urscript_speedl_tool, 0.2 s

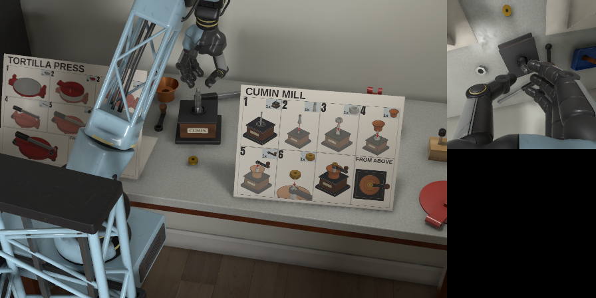R -64 1042 1586, -10 99 5, -91 -11 40, 27, tips 0 -22 175, 30 19 177, 0 28 179, -30 19 177. Camera 1237, 0 63 77, 100 0 0

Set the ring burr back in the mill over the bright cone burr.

speedl(in_tool([-0.090, -0.192, -0.048, 0.06, -0.05, 0.60]), a=5)
rq_move(177)
set_thumb([0.000, -0.037, 0.000])
set_index([0.000, 0.039, 0.003])
set_middle([0.000, 0.027, -0.004])
set_ring([0.000, 0.037, 0.000])
